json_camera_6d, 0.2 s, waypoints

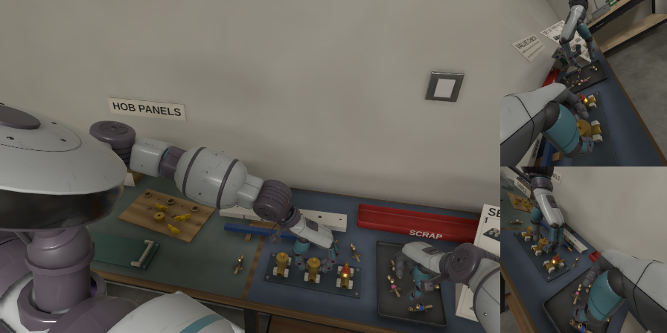R 397 294 1028, -5 75 66, -19 -66 73, 28, tips 21 24 153, 22 91 155, 9 54 93. L 178 274 1135, 3 80 59, -100 3 1, 40, tips 21 -28 153, 33 -88 154, 9 -88 154. Base. Camera 954, -3 -81 -59
{"right": {"position": [0.397, 0.294, 1.028], "rotation": [-0.981, 0.086, -0.176, -0.189, -0.658, 0.729], "gripper": 0.028, "thumb": [0.021, 0.024, 0.153], "index": [0.022, 0.091, 0.155], "middle": [0.009, 0.054, 0.093]}, "left": {"position": [0.178, 0.274, 1.135], "rotation": [0.010, 0.593, -0.805, -1.000, 0.029, 0.009], "gripper": 0.040, "thumb": [0.021, -0.028, 0.153], "index": [0.033, -0.088, 0.154], "middle": [0.009, -0.088, 0.154]}, "base": [0.000, 0.000, 0.000]}

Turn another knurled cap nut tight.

{"right": {"position": [0.398, 0.294, 1.027], "rotation": [-0.981, 0.086, -0.176, -0.189, -0.658, 0.729], "gripper": 0.027, "thumb": [0.021, 0.025, 0.153], "index": [0.022, 0.091, 0.155], "middle": [0.009, 0.055, 0.093]}, "left": {"position": [0.179, 0.273, 1.136], "rotation": [0.087, 0.592, -0.801, -0.996, 0.080, -0.049], "gripper": 0.040, "thumb": [0.021, -0.028, 0.153], "index": [0.034, -0.088, 0.154], "middle": [0.009, -0.088, 0.154]}, "base": [0.000, 0.000, 0.000]}
